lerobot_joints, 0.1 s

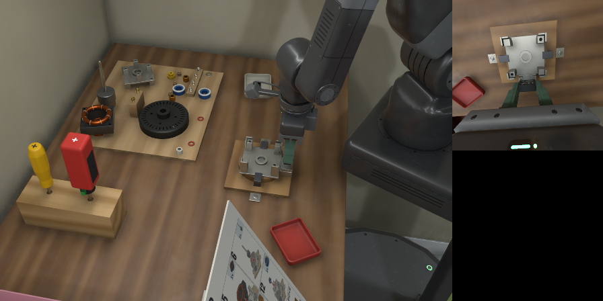R joints -57 39 128 0 13 31, 260 187 869, 0 0 -100, 44 -90 0, 35. Torso joints 508. Camera -86 896 1633, 42 -58 -70, -81 -59 1
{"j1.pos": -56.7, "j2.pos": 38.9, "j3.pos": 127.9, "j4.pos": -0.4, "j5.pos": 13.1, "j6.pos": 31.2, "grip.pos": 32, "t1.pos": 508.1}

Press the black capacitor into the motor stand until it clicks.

{"j1.pos": -56.9, "j2.pos": 40.9, "j3.pos": 128.1, "j4.pos": -0.4, "j5.pos": 10.9, "j6.pos": 31.4, "grip.pos": 24, "t1.pos": 508.1}
